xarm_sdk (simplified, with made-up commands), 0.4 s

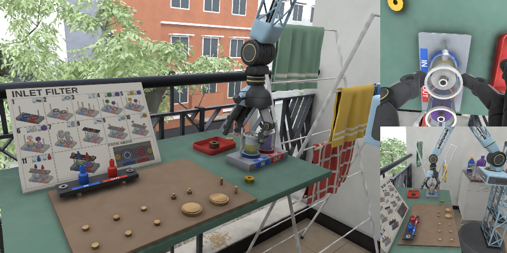R 630 51 101, 0 -1 -100, 99 14 0, 52, tips 0 -39 176, 30 98 175, 0 37 178, -30 98 175. Base. Camera -64 698 386, 83 -48 -27, -50 -87 2
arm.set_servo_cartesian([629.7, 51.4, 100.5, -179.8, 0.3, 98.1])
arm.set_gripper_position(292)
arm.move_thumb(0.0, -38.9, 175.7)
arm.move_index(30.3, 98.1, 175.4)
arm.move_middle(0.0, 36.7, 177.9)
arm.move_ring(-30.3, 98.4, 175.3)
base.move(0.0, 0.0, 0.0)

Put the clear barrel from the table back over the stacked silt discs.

arm.set_servo_cartesian([629.9, 51.5, 98.7, -179.8, 0.3, 98.1])
arm.set_gripper_position(209)
arm.move_thumb(0.0, -33.5, 175.7)
arm.move_index(30.3, 97.1, 175.5)
arm.move_middle(0.0, 28.1, 177.3)
arm.move_ring(-30.3, 96.9, 175.3)
